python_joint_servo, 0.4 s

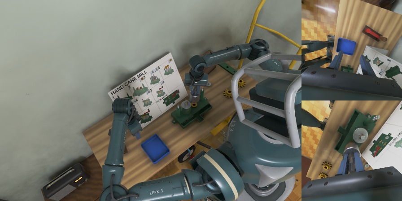R joints 88 26 -84 101 89 -96 -61, 438 -68 169, 0 0 -100, 71 71 0, 18. L joints 110 69 -93 111 -78 103 -46, 399 330 256, 0 0 -100, 100 3 0, 52. Torso joints 378. Base. Camera -23 404 1053, 53 -23 -82, -57 -81 -14
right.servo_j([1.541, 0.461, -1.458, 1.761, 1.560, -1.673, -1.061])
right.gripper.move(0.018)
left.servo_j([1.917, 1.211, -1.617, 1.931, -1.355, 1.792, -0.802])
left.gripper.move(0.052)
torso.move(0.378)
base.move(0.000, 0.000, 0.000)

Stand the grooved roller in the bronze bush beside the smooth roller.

right.servo_j([1.481, 0.458, -1.494, 1.765, 1.495, -1.624, -1.058])
right.gripper.move(0.000)
left.servo_j([1.917, 1.214, -1.616, 1.934, -1.356, 1.791, -0.801])
